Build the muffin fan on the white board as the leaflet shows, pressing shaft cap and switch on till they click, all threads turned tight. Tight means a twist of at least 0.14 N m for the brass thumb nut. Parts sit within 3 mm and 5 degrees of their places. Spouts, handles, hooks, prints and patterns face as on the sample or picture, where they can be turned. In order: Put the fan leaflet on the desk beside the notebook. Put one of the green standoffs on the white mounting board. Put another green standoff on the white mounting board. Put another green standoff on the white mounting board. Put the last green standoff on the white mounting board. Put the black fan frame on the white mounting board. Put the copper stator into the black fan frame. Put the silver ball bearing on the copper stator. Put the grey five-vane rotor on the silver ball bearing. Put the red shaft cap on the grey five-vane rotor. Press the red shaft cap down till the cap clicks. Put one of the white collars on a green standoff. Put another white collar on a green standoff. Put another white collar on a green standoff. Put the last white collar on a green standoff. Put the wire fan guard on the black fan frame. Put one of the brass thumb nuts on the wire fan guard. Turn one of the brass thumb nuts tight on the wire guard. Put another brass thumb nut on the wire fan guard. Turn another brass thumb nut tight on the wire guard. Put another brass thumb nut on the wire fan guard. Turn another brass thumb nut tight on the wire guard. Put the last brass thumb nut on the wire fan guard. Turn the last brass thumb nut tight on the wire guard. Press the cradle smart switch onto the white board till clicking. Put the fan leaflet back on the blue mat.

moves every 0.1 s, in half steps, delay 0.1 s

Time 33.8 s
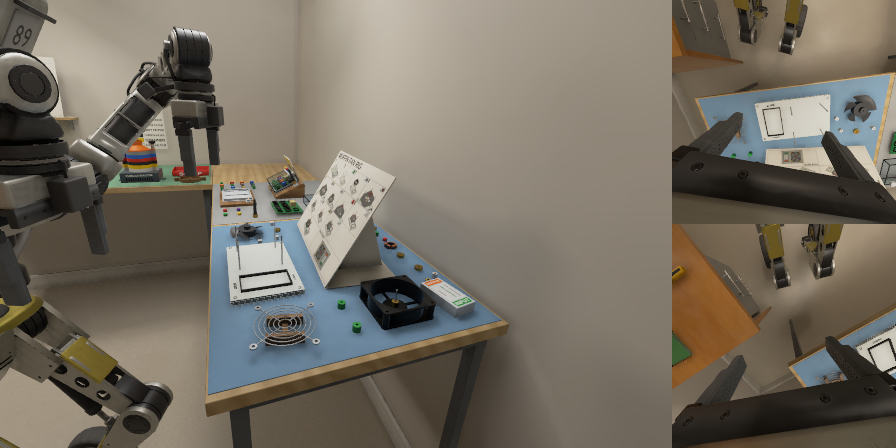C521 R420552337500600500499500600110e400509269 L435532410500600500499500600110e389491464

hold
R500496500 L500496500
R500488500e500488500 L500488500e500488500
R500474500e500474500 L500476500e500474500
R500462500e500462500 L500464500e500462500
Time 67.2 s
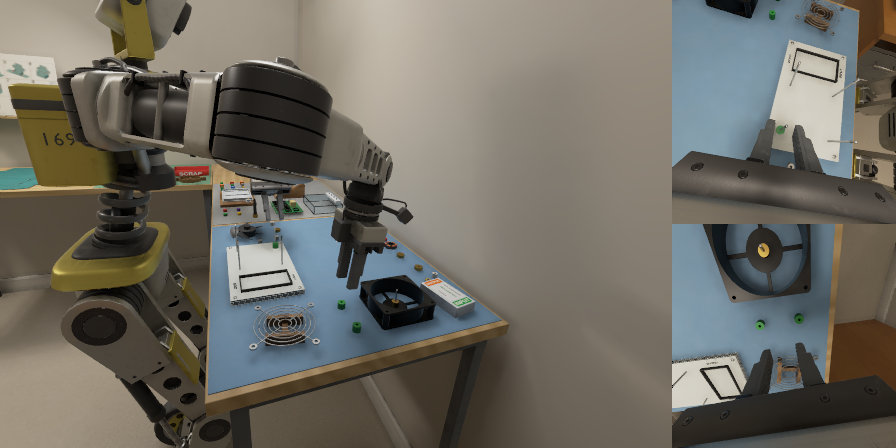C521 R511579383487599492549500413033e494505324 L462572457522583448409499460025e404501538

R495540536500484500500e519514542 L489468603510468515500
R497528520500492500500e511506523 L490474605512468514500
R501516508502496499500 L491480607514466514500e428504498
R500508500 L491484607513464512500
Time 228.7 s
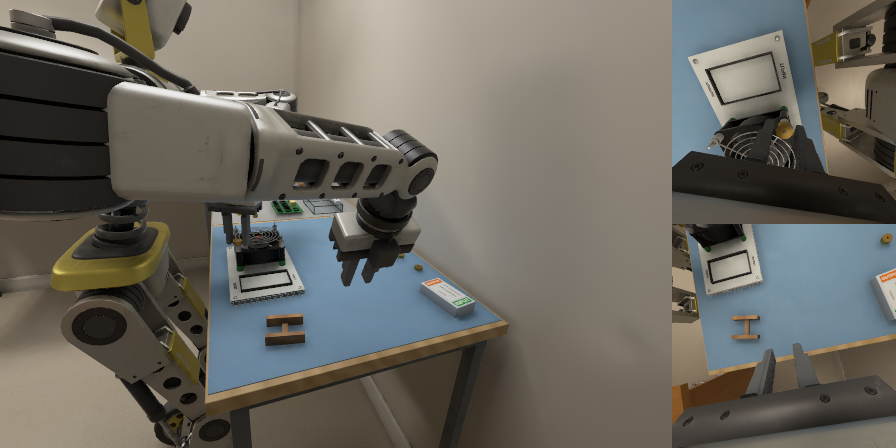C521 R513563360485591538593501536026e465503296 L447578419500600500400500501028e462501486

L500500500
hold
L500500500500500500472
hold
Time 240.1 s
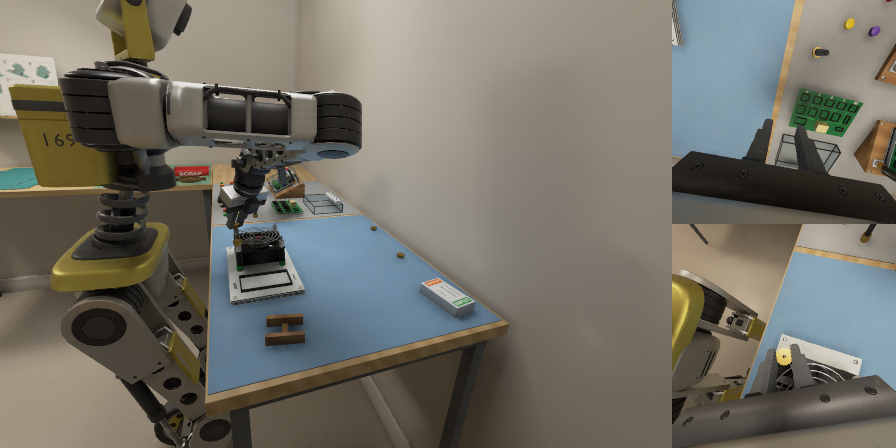C521 R436576445461586532563500577019e502506374 L456564523513599505465500594031e380499539

R501500502500500500509
hold
hold
R499500498497500499500
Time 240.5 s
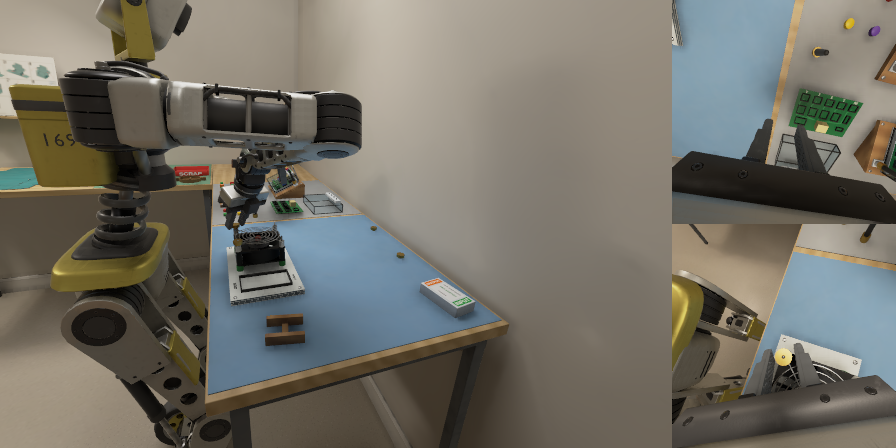C521 R436576445461586532563500577028e502506375 L456564523513599505465500594031e380499539

R500500500496500495500
R500500500491500488500
R502502499484500481500
R504502499481500475500
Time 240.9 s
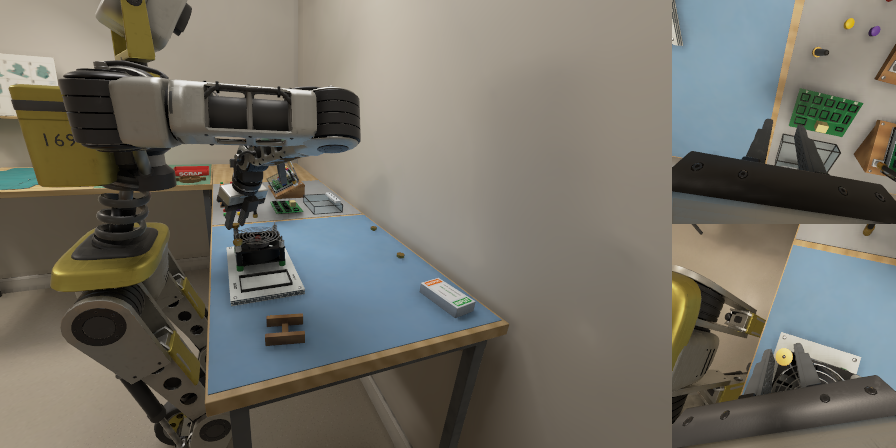C521 R436576445466590528563500578028e501504377 L456564523513599505465500594031e380499539

R503502497481500473500
R501502497479500474500
R501502497479500474500
R502500499481500475500
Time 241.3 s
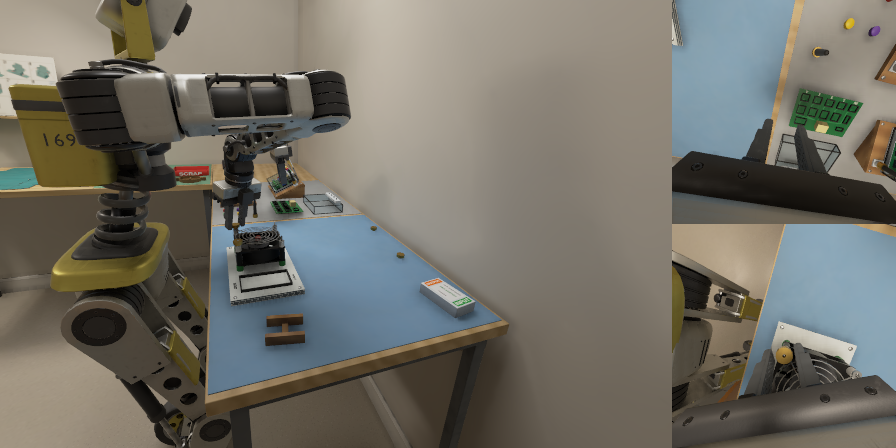C521 R437577444486598511563500577028e495496394 L456564523513599505465500594031e380499539

R504500499483500479500
R504502499487500484500
R502502499491500488500
R499500498493500494500
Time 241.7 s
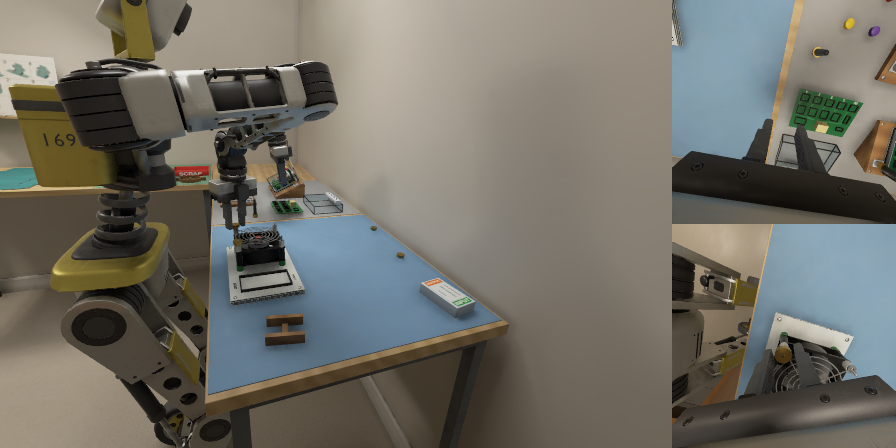C521 R437577444498600502563500578028e490493401 L456564523513599505465500594031e380499539

R500500500
hold
hold
R500500500500500500472
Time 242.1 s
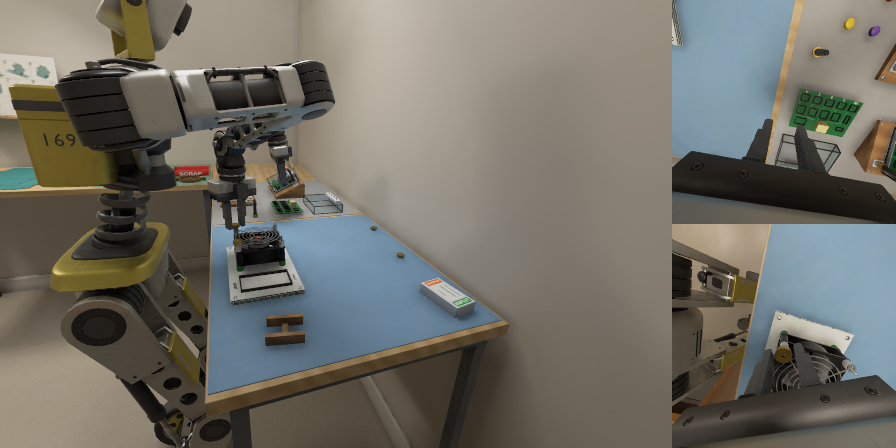C521 R437577444499600499563501577028e489493403 L456564523513599505465500594031e380499539

hold
R500500500
hold
R500500500500522500500e495492504
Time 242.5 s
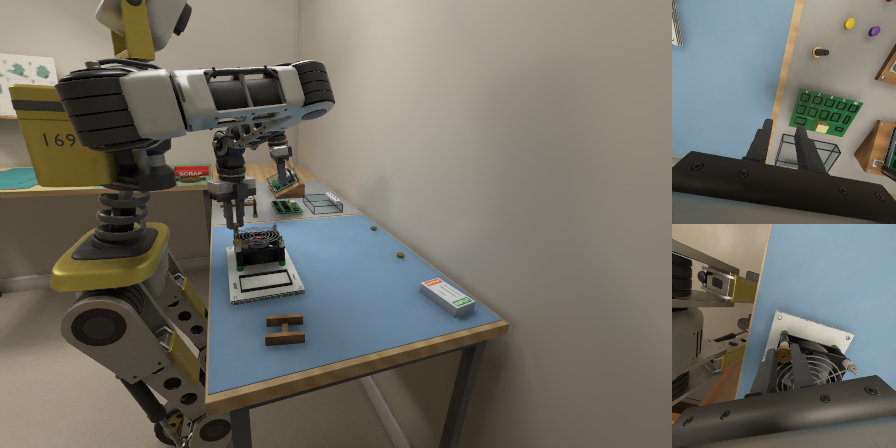C521 R437577444499600499563501577019e489493403 L456564523513599505465500594031e380499539

R500500500500564500500
R500500500500592500500
R500500500499602498500
R500500500499604498500
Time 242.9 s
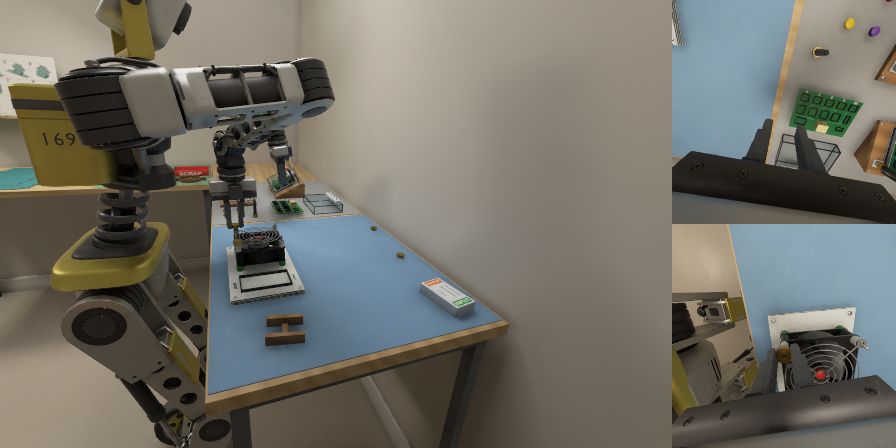C521 R437577444499600500592501539019e489492403 L456564523513599505465500594031e380499539

R500500500499604498500
R500500500500604500500
R500500500500604500500
R500500500499604498500
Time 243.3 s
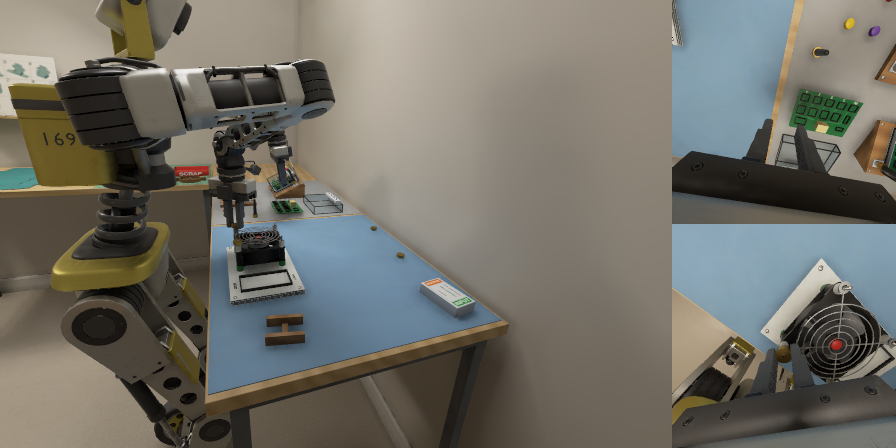C521 R437577444499600500593501464019e489492403 L456564523513599505465500594031e380499539

R500500500499604498500
R500500500499604498500e497496503
R500500500499604498500
R502500499499604498500
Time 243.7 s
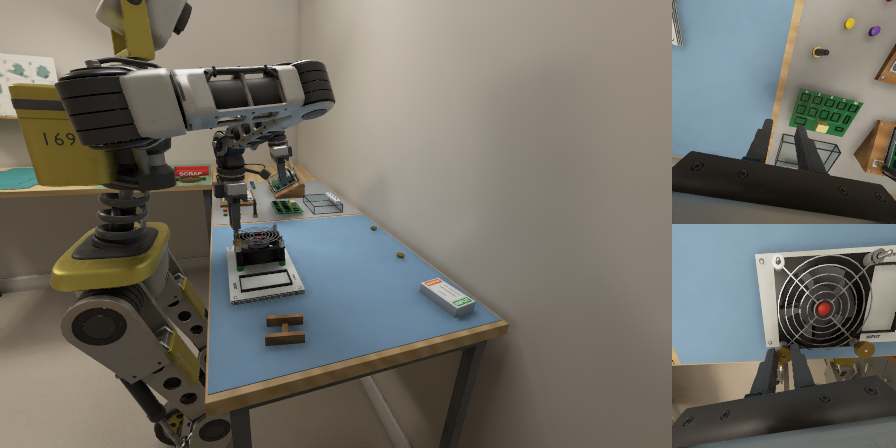C521 R437577444499600500543500410019e489492403 L456564523513599505465500594031e380499539

R502500499500604500500
R502500499498582501500
R500500500498542501500
hold
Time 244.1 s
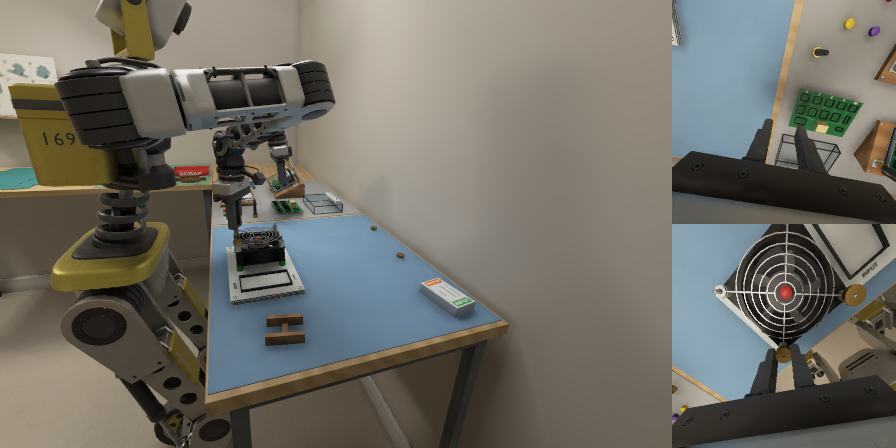C521 R437577444499600500480500402019e489493402 L456564523513599505465500594031e380499539

hold
R502500499499498498510
R502500499499500498509
R500500500498492501500e495496504
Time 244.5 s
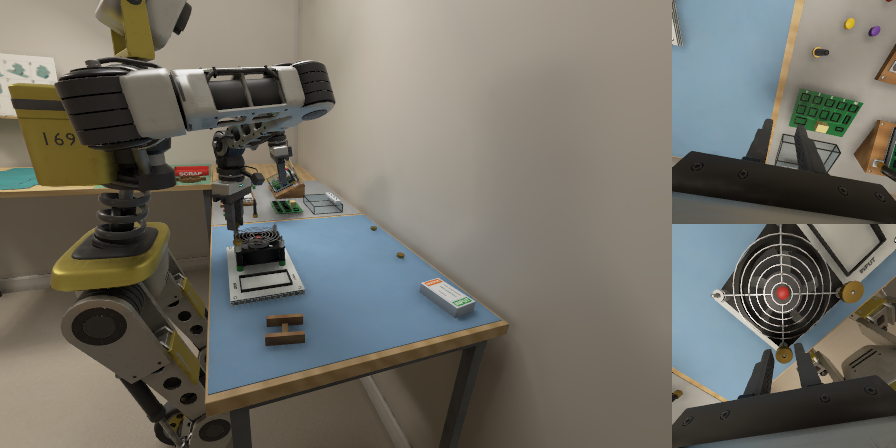C521 R437577444500600500478500402028e489493403 L456564523513599505465500594031e380499539

R500500500498454501500e495494504
R500500500500414500500
R500500500501394502500
R500500500501390502500
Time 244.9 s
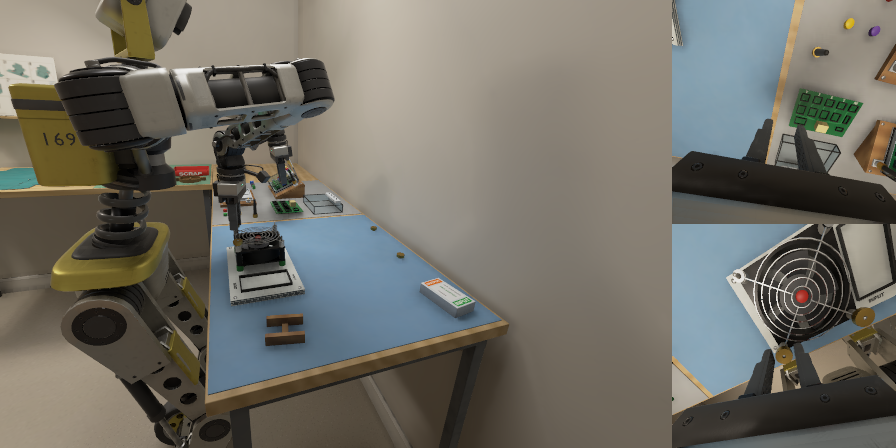C521 R437577444500600500520500402028e488492403 L456564523513599505465500594031e380499539

R500500500500390500500
R498500501500390500500
R498500501500390500500
R500500500501390502500
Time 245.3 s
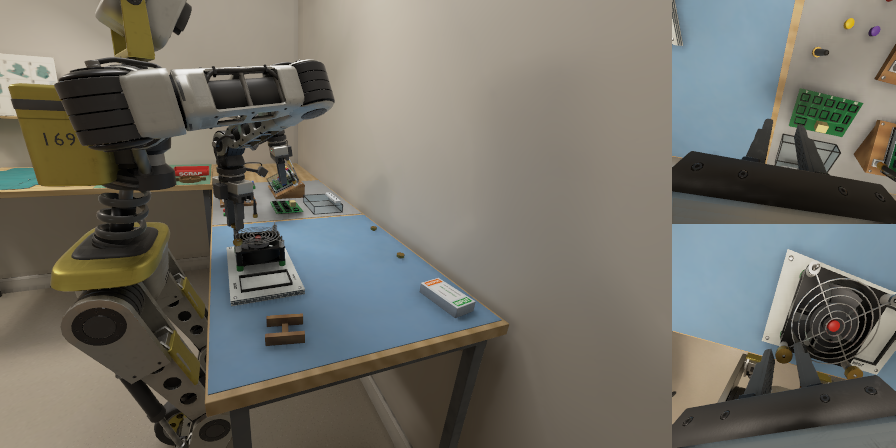C521 R437577444500600499590500456028e489492403 L456564523513599505465500594031e380499539

R500500500501390502500
R500500500500390500500e500494500
R500500500500390500500
R500500500500390500500
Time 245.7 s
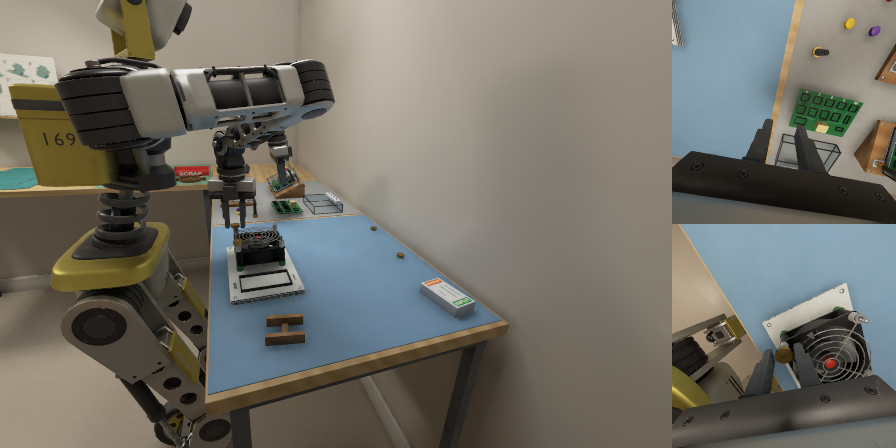C521 R437577444500600500597500525028e489492403 L456564523513599505465500594031e380499539

R500500500501390502500
R500500500501390502500
R500500500500390500500
R500500500500388500500
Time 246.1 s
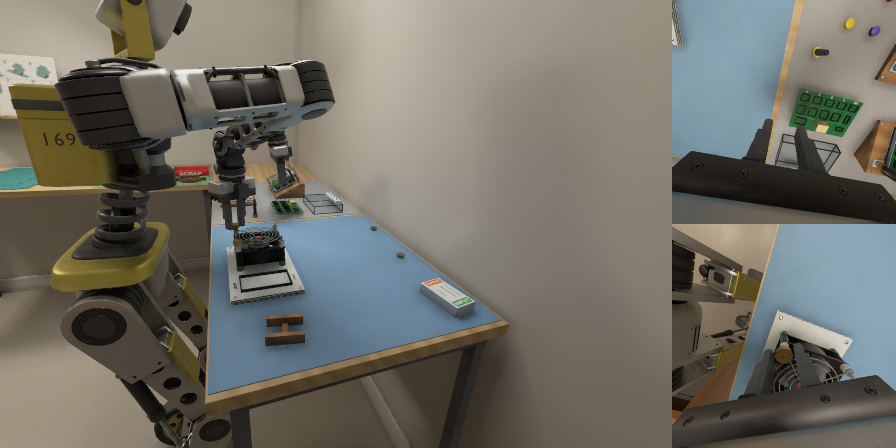C521 R437577444500600500540501592028e489492403 L456564523513599505465500594031e380499539

R500500500500388500500e500496500
R502500499501390502500
R500500500500390500500
R500500500500390500500
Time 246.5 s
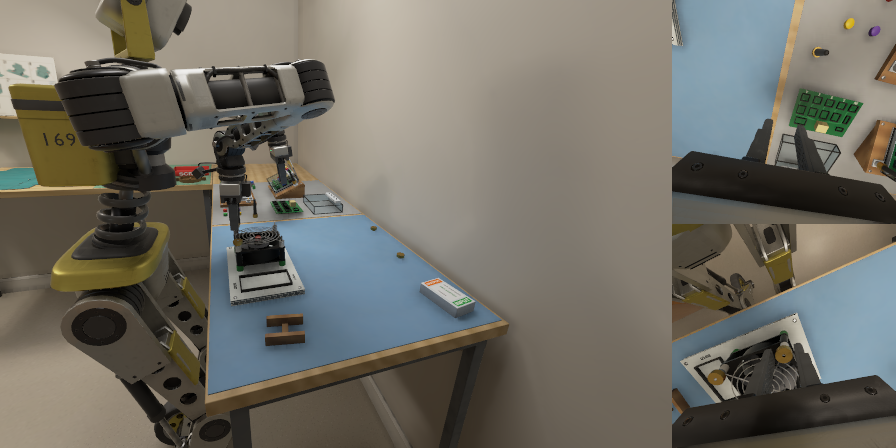C521 R437577444500600500470500596028e489492403 L456564523513599505465500594031e380499539

R500500500500390500500
R500500500501390502500e498496501
R500500500501390502500
R500500500500390500500
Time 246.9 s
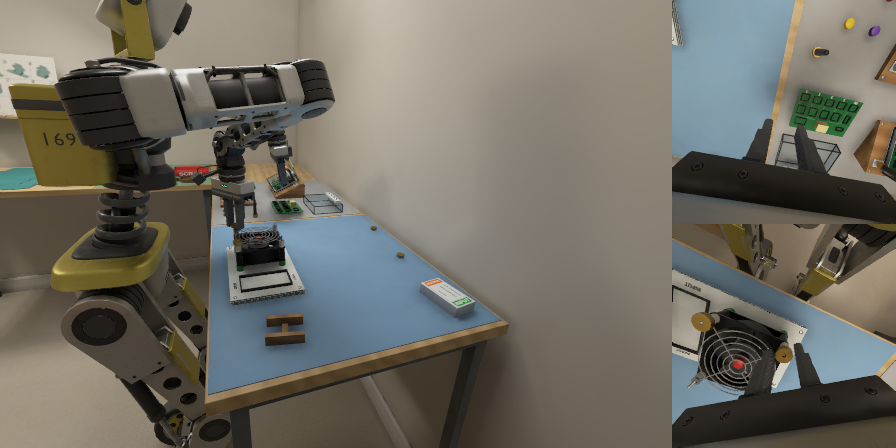C521 R437577444499600500410500544028e489492403 L456563523513599505465500594031e380499539

R500500500500390500500
R500500500500390500500
R500500500500390500500
R500500500500396500500
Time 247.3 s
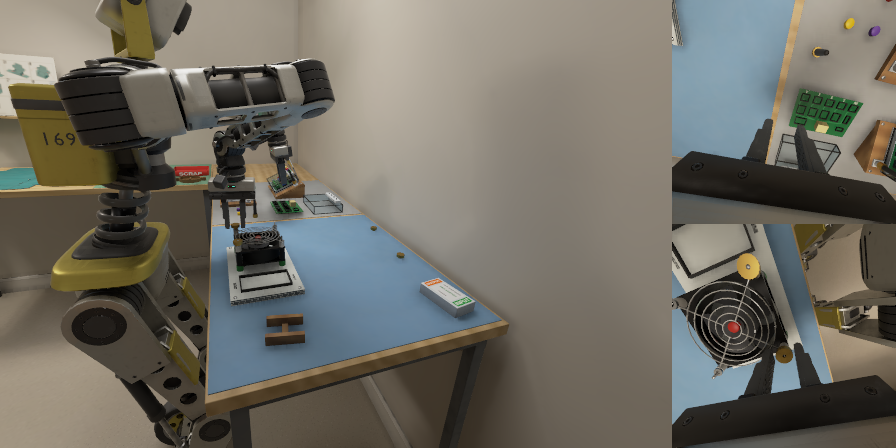C521 R437577444500600500406500466028e489492403 L456564523513599505465500594031e380499539

R500500500500434500500
R500500500500476500500
hold
R500500500500500500472
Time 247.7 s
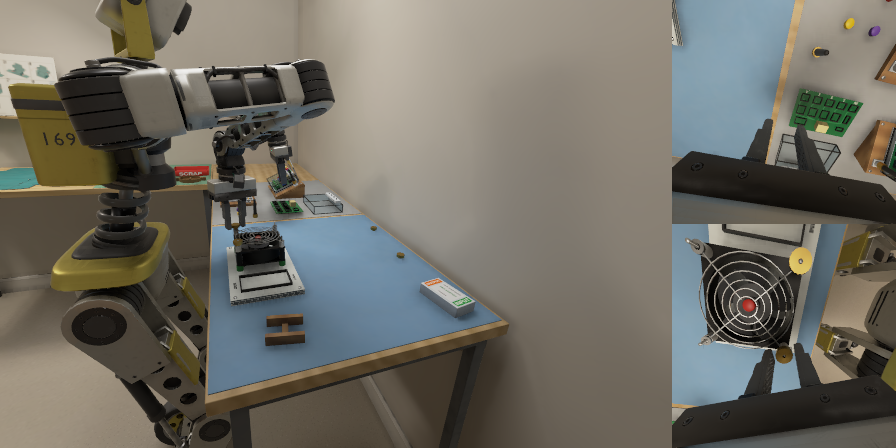C521 R437577444500600500426500432028e489492403 L456564523513599505465500594031e380499539

hold
hold
hold
R500500500500508500500
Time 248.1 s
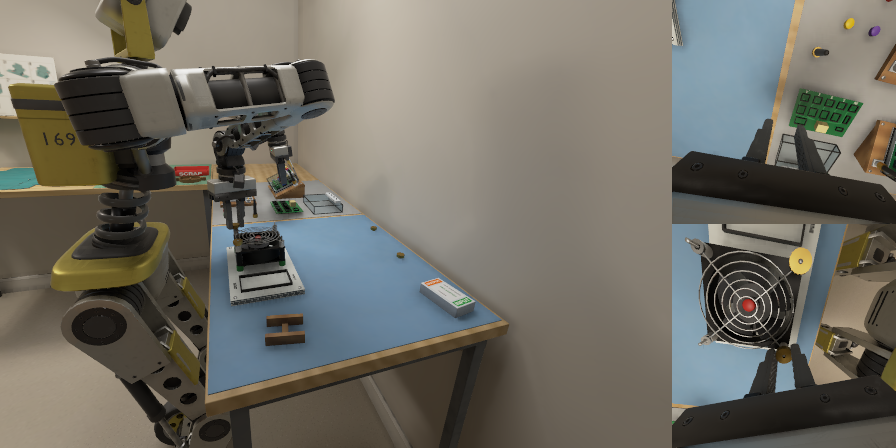C521 R437577444500600500427500432020e489492403 L456564523513599505465500594031e380499539

R500500500500546500500
R500500500500588500500e498496501
R500500500500610500500
R500500500500614500500
